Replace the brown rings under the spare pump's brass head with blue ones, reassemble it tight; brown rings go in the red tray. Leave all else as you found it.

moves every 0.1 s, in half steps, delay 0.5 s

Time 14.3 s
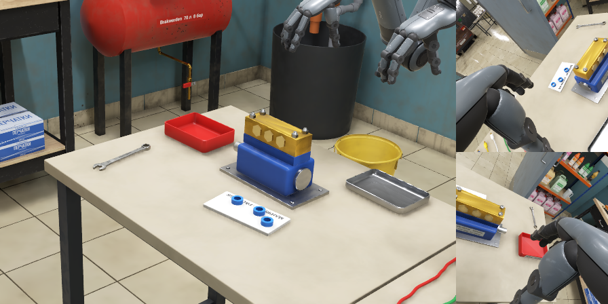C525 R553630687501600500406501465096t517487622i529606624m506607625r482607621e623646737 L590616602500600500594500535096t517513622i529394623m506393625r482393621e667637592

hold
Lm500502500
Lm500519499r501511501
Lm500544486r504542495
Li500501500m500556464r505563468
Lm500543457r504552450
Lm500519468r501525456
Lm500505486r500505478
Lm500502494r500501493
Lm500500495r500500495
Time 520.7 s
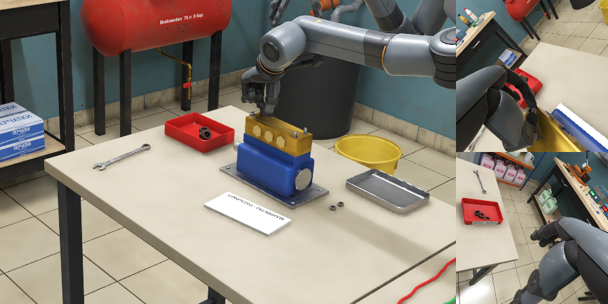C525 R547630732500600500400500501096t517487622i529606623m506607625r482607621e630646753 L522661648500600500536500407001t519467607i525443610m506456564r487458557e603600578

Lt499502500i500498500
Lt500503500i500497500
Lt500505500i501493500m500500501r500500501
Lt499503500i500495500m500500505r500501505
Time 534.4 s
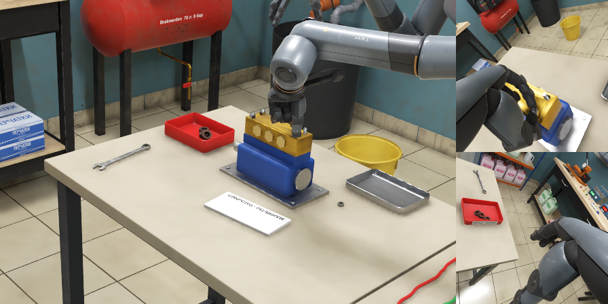C525 R547630732500600500400500501096t517487622i529606623m506607625r482607621e630646753 L539659620515599499513497401001t518466608i525443609m506455564r487458557e614598570

Lt500506500i501493500m500500502r500500501
Lt500503500m500501506r500501505
L500500500i500496500m500501507r500501505
Lm500501507r500501506
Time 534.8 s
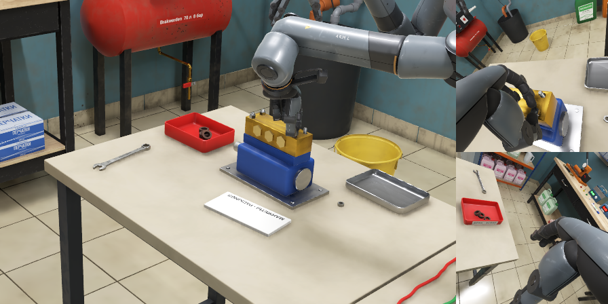C525 R546630732501600500400501501096t517487622i529606623m506607625r482607621e630646753 L538659620515599495489496401001t518467608i525442609m506455564r487458557e609599574

L500500500501500502500m500500505r500501505
L502502499504498514500m500500504
L504504500509498527500r500500502
L504502500507500524500
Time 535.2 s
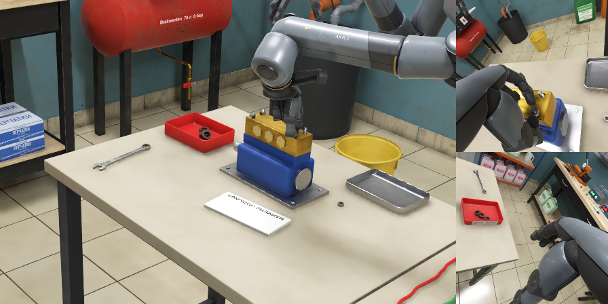C525 R546630732501600500400501501096t517487622i529606623m506607625r482607621e630646753 L538659620515599495489497401009t518472607i525436609m506456566r487459559e609599574

hold
L500500500501500502500
hold
L498500501500494500500i500501500
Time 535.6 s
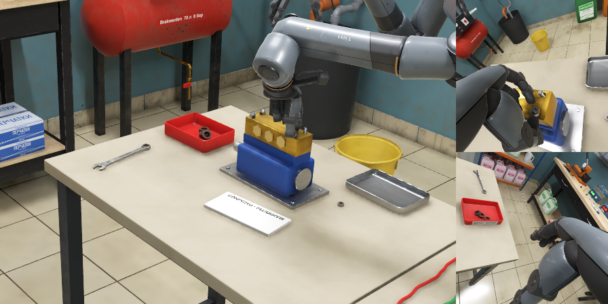C525 R546630732501600500400501501096t517487622i529606623m506607625r482607621e630646753 L538660620511599496489498401009t518472608i526435609m506457574r487460566e610599573

L500500500500462500500
L502500496500424500500
L504500495500406500500
L502500496500404500500
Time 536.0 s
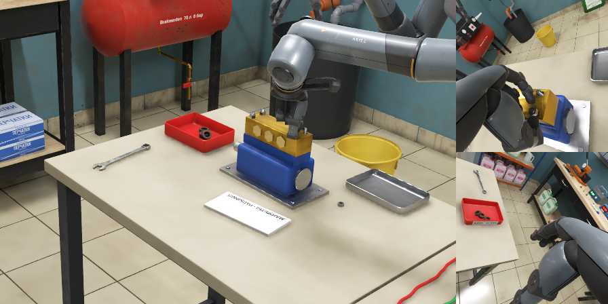C525 R547630732500600500400500501096t517487622i529606623m506607625r482607621e630646753 L538660620500600500490500401009t518472608i526435609m506457575r487460566e615599570

L502502499500408500500
L501500502500412500500e555524495
L501498502501410502500t500496500i500505500e558574512
L501500497499402503500
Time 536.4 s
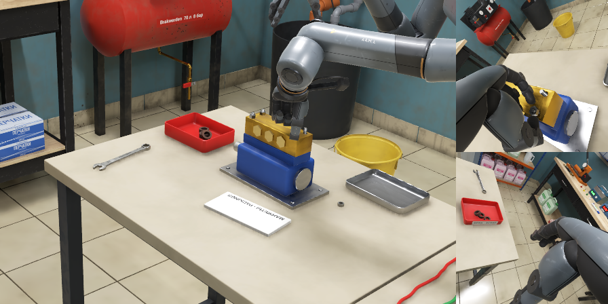C525 R546630732501600500400501501096t517487622i529606623m506607625r482607621e630646753 L538660620501600500518500402009t518472608i525436609m506457575r487460566e621597567

L502498496498398501500i500505500
L503498498498398501500t499500500i500505500
L500498500498416501500t500503500i500505500
L499500498498454501500t501497498i500506497m500500499
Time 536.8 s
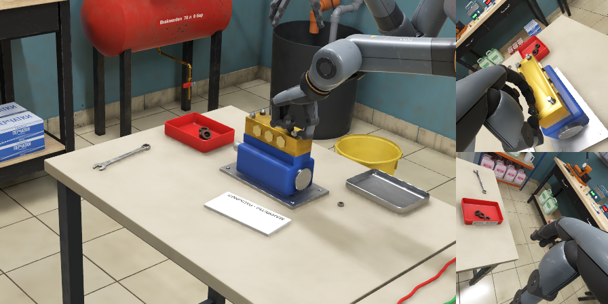C525 R546630732501600500400501501096t517487622i529606623m506607625r482607621e630646753 L539660619501600500576499435009t518472608i525436609m506457575r487460566e633594563

L499502498498504501500t502488494i499511492m500500497r500500497
L500502500498558501500t503482491i499515488
L500502500500590500500t502484493i499513491m500500497r500500497
L499502498500600500500t504484492i499515489m500500497r500500497
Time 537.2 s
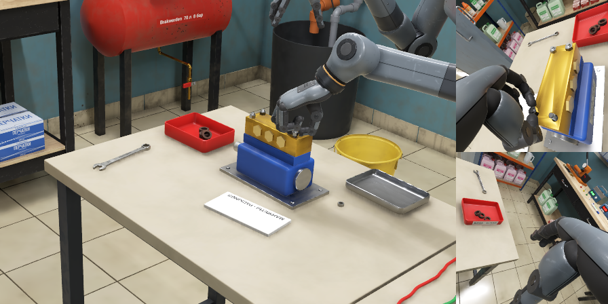C525 R547630732501600500400501501096t517487622i529606623m506607625r482607621e630646753 L539660619501600501600499502003t517468608i525441610m506457575r487460566e640613569

L499502498500600500500m500500497r500500497
L499502498500594500500m500500497r500500497
L498502497500588500500m500500497r500500497
L496502498502592499500e449506512
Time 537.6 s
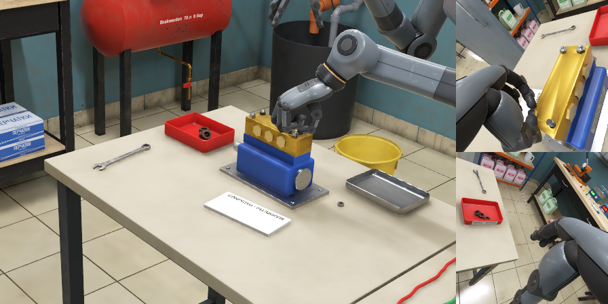C525 R546630732501600500400501501096t517487622i529606623m506607625r482607621e630646753 L539660619500600501599500511002t517469607i525444609m506457573r487460565e640613570

L497500499502596499500t503488494i499512492m500500498
L497500499503600501500t501496499i500504498m500500501r500500501
L496500500503596501500t500501500i500499500
L496500500501562502500t500502500i500499500
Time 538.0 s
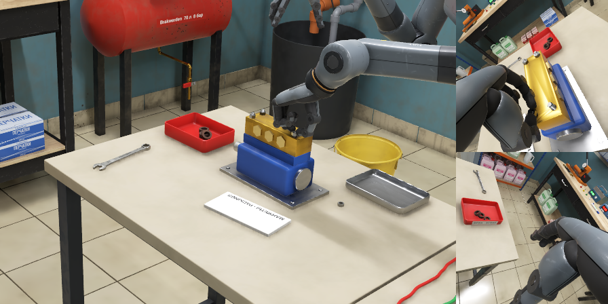C525 R547630732500600500400500501096t517487622i529606623m506607625r482607621e630646753 L539660620500600500577499436001t516468607i525444609m506457569r487460561e634595563

L496500500500518500500t499503500i500498500
L499502498499464498500t499503500i500498500
L501500497500422500500t499504500i500496500
L504500495500404500500t500502500
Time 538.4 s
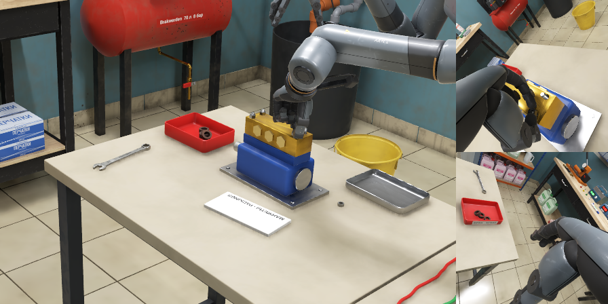C525 R547630732500600500400500501096t517487622i529606623m506607625r482607621e630646753 L539660620501600500518499402001t516467607i525444609m506457567r487460559e622598567

L504500495500402500500i500496500m500500502r500500502
L502498499500406500500t501499501m500500504r500500504e560486483
L499498503501410502500t501501501i500501500m500500506r500500507e553520496
L499498503499408503500t501496501i499505500r500500505
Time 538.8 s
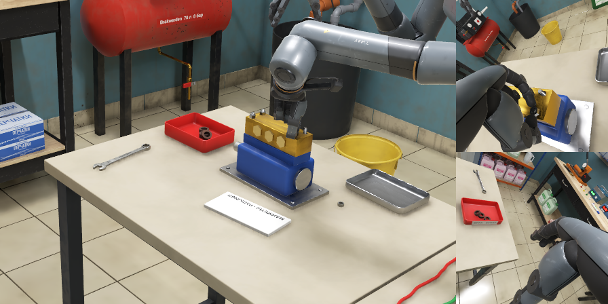C525 R546630732501600500400501501096t517487622i529606623m506607625r482607621e630646753 L538660620501600499503499400004t516470606i525441609m506457568r487460560e618600569

L502498499499404503500e540574523
L503498498499398503500i500505500
L503498498499396503500t500497500i499505500
L501498502498422501500i500501500
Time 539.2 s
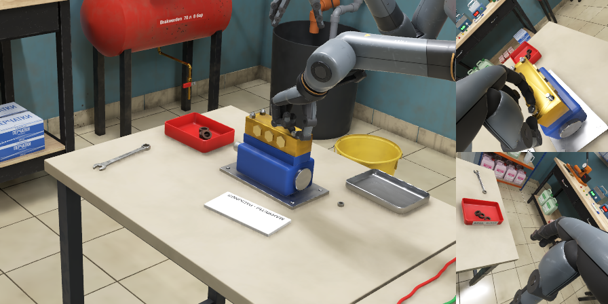C525 R547630732501600500400501501096t517487622i529606623m506607625r482607621e630646753 L539661618501600499561499421008t516472606i525437609m506457569r487460561e632595563

L500498500498464501500t501498498i500504497
L500502500498516501500t502492496i499509494m500500498r500500498
L498502501500566500500t502494497i500506497m500500497r500500497
L499502503500596500500t502492497i500508496
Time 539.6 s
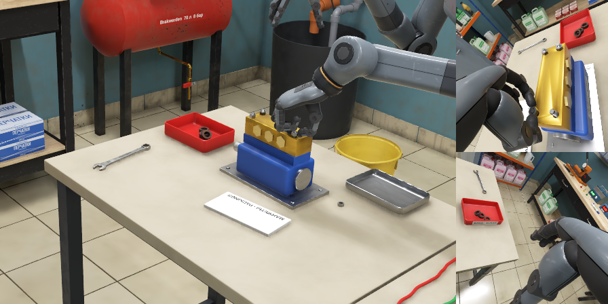C525 R546630732501600500400501501096t517487622i529606623m506607625r482607621e630646753 L539660618501600501599499487003t517468608i525442609m506457574r487460567e640609568

L499502503500602500500m500500497r500500497
L499502503502598499500t501491496i499509495m500500497r500500497
L498504501502592499500i499510495m500500497
L498504501500588500500t502490496r500499498
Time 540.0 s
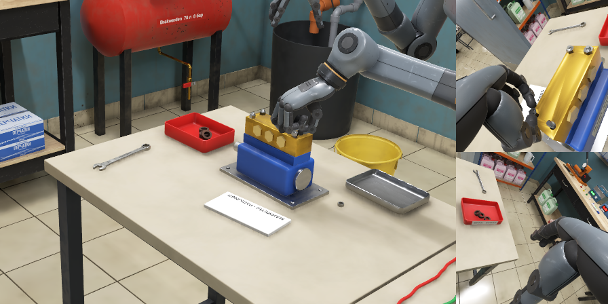C525 R546630732501600500400501501096t517487622i529606623m506607625r482607621e630646753 L539660619500600500599500515002t517468607i525443609m506457574r487460566e640616572

L500502500500592500500i499511494
L501502502502598499500t501493497i499507496
L499502503502600499500t500499499i500502499r500501501
L499502503502590499500t500501500i500499500
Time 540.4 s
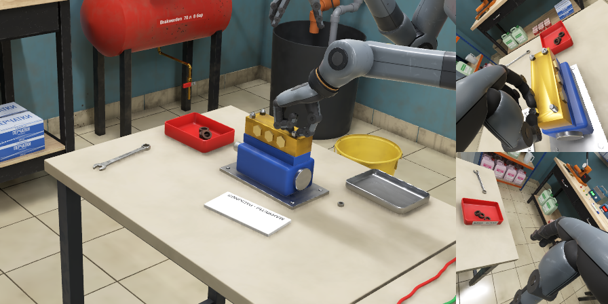C525 R546630732500600500400500501096t517487622i529606623m506607625r482607621e630646753 L539660619500600500584500446002t517468607i525443609m506456570r487460562e636598564

L501502502500554500500t499502500i500498500
L501500502500520500500t499504500i500498500
Lt500504500i500497500
L502498499i500495500m500500501
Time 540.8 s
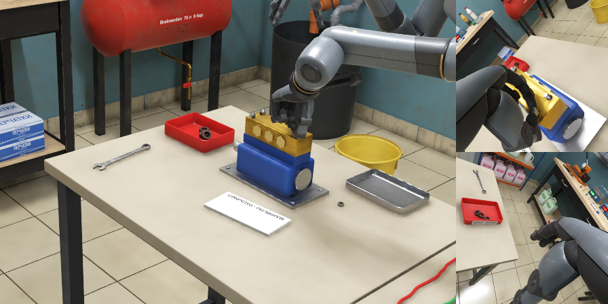C525 R547630732500600500400500501096t517487622i529606623m506607625r482607621e630646753 L538660620500600500532500405002t517468607i525443609m506456568r487459560e625596566

Lt500501501m500500504r500500503
Lm500500505r500500504
L500500500500488500500m500500505r500500504
L501500497500450500500
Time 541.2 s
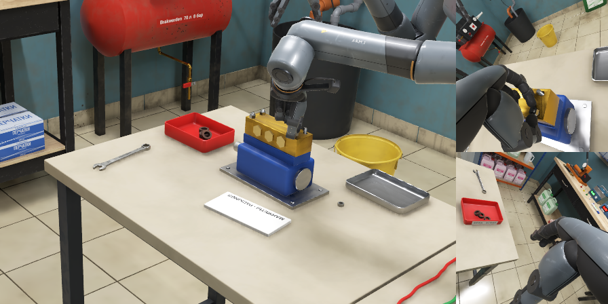C525 R546630732501600500400501501096t517487622i529606623m506607625r482607621e630646753 L538660620500600500490500401004t517469607i525441609m506457568r487460561e616600571

L501500497500414500500t501500500
L502500496500402500500r500500501
L502500496500402500500
L502500499500408500500e557498486
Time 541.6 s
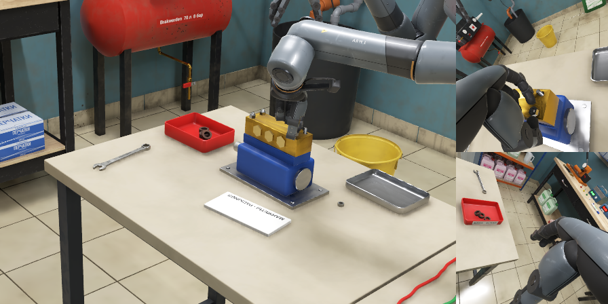C525 R546630732501600500400501501096t517487622i529606623m506607625r482607621e630646753 L538660620500600500490500401009t517472608i525437609m506457572r487460564e616600571

L501500502501410502500t500498500i500502500e556534499
L500498500499406503500t500495500i500505500
L502498499499402503500i500505500
L502498499499398503500i500505500
